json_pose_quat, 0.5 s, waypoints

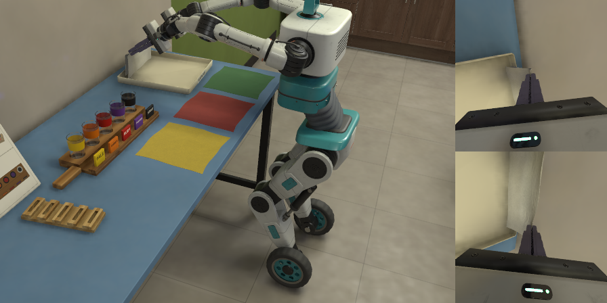R 813 -64 125, 81 12 -57, 57 9 82, 2. L 785 123 126, 81 12 -57, 57 9 82, 2. Base. Camera -395 1803 961, 33 -77 -55, -91 -42 4
{"right": {"position": [0.813, -0.064, 0.125], "rotation": [0.301, 0.579, 0.672, 0.350], "gripper": 0.002}, "left": {"position": [0.785, 0.123, 0.126], "rotation": [0.302, 0.578, 0.673, 0.349], "gripper": 0.002}, "base": [0.000, 0.000, 0.000]}

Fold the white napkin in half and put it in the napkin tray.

{"right": {"position": [0.791, -0.068, 0.101], "rotation": [0.297, 0.581, 0.675, 0.344], "gripper": 0.003}, "left": {"position": [0.763, 0.120, 0.101], "rotation": [0.296, 0.581, 0.675, 0.345], "gripper": 0.004}}
